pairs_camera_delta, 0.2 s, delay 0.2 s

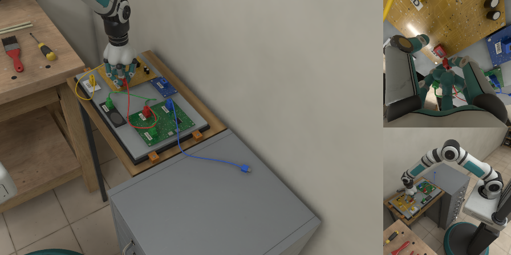R -228 -157 1178, -4 72 69, 60 57 -56, 55, tips 0 -66 147, 12 0 145, -9 -15 111, 14 -18 87, -11 -1 145. Base. Camera 853, 6 -67 -74

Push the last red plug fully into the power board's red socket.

position x=-6 y=-7 z=+4 rotation rx=-0.1 ry=-0.3 rz=-0.2 grip=+2 thumb thumb_x=+0 thumb_y=+0 thumb_z=+0 index index_x=-15 index_y=+1 index_z=-9 middle middle_x=-3 middle_y=-2 middle_z=-9 ring ring_x=-1 ring_y=+1 ring_z=+6 little little_x=+15 little_y=+2 little_z=-10 | base forward=+0 left=+0 turn_left=+0.0
